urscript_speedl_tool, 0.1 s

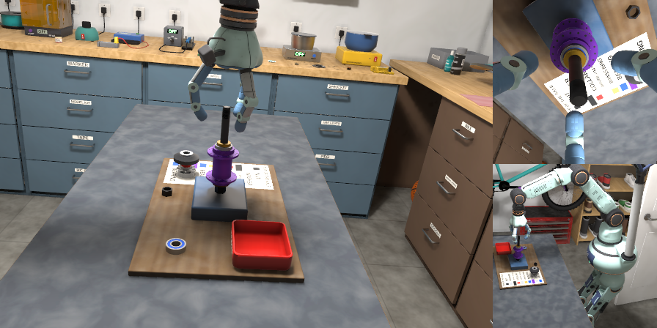R -13 222 716, -4 100 3, -56 -5 83, 67, tips 0 -42 146, 36 21 146, -36 20 146. Base. Camera 1271, 4 40 92, 100 -9 0

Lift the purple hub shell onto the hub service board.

speedl(in_tool([0.003, -0.020, 0.155, -0.19, 0.02, 0.00]), a=5)
rq_move(133)
set_thumb([0.000, 0.000, 0.000])
set_index([0.000, 0.000, 0.000])
set_middle([0.000, 0.000, 0.000])
set_base([0.000, 0.000, 0.00])
